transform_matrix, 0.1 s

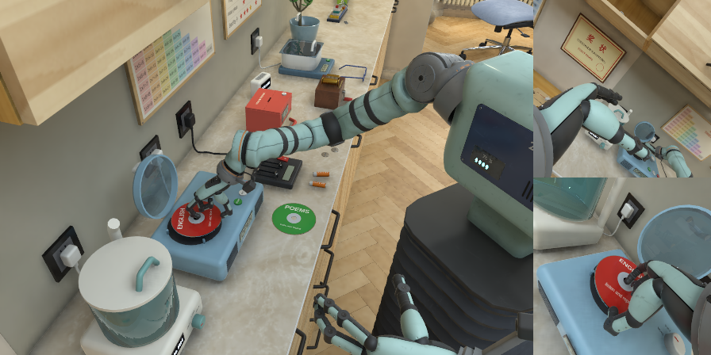R 517 -370 97, 6 15 -99, 92 -40 -1, 30, tips 14 10 91, 13 69 92, 5 38 52. L 489 117 403, -16 -98 -6, -99 16 0, 81, tips 13 10 103, 18 -89 104, 3 -89 105. Camera 711 322 812, -34 -69 -64, -89 45 -1
right matrix: 0.393 0.918 0.057 0.517 0.906 -0.397 0.148 -0.370 0.159 -0.006 -0.987 0.097; gripper: 0.030; thumb: 0.014 0.010 0.091; index: 0.013 0.069 0.092; middle: 0.005 0.038 0.052
left matrix: -0.007 -0.987 -0.163 0.489 -0.064 0.163 -0.985 0.117 0.998 0.003 -0.064 0.403; gripper: 0.081; thumb: 0.013 0.010 0.103; index: 0.018 -0.089 0.104; middle: 0.003 -0.089 0.105

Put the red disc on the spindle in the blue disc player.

right matrix: 0.400 0.914 0.065 0.519 0.903 -0.405 0.144 -0.373 0.158 0.002 -0.987 0.095; gripper: 0.015; thumb: 0.013 0.016 0.090; index: 0.014 0.062 0.091
left matrix: -0.008 -0.987 -0.163 0.489 -0.063 0.163 -0.985 0.117 0.998 0.002 -0.063 0.403
